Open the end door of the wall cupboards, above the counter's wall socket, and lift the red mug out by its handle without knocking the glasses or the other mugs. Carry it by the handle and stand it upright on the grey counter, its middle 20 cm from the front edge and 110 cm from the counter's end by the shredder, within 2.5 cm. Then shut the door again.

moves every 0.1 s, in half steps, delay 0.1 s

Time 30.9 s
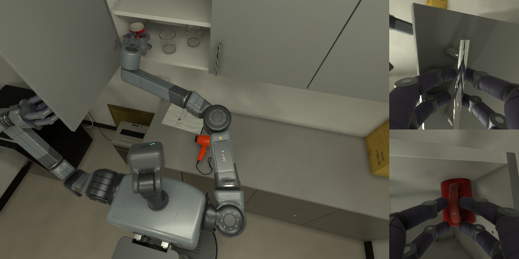C558 R427668487492535593400495493021t522479675i522520675m478519675r478481675e518672365 L366662379596489526474504597011t522523674i522492673m478485673r478513674e354757333

Ri500501500m500501500 Lt500473487i500534478m500536479r500464478
R502500499499500498500 Lt500483492i500524485m500525485r500472483
Lt500490495i500516491m500516491r500481489
Lt500496498i500507497m500508496r500490495
R499498498 Lt500503501i500498502m500499501r500499500
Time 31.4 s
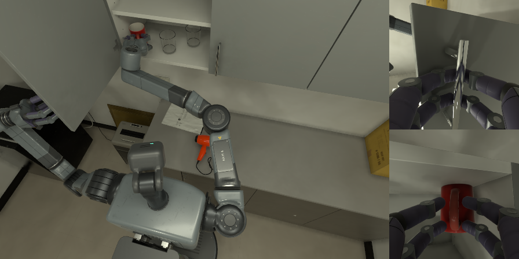C558 R427670488492536593400500491026t522477676i522523676m478522676r478478676e518672365 L366662379596490526474504597000t522514671i522501669m478493670r478506671e354757333

Lt500509503i500490505m500490504r500508503
Lt500509503i500489505m500489504r500508503
Lt500503501i500493502m500496502r500502501
Lt500487495i500515492m500517492r500482492
Lt500474489i500532480m500534481r500466481
